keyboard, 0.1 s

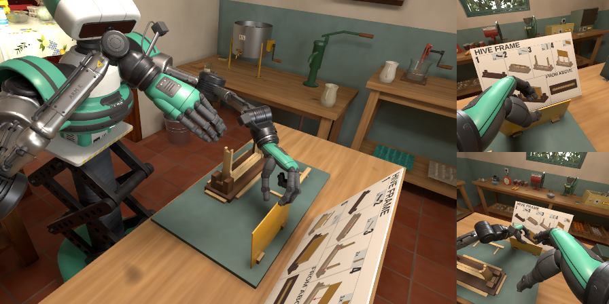R -42 296 576, 34 87 36, 82 -9 -57, 96, tips 15 -12 123, 21 106 124, 4 106 125, -13 107 122, -28 104 102. L 148 467 528, -16 83 -53, -83 18 53, 25, tips 15 -27 124, 23 -67 125, 6 -67 125, -10 -40 66, -21 -39 59. Base. Camera 629, 4 54 84, 100 -7 0

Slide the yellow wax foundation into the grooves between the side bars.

L> d1 f2 w1 x1 thumb 0 -2 0 index 0 1 0 middle 0 2 0
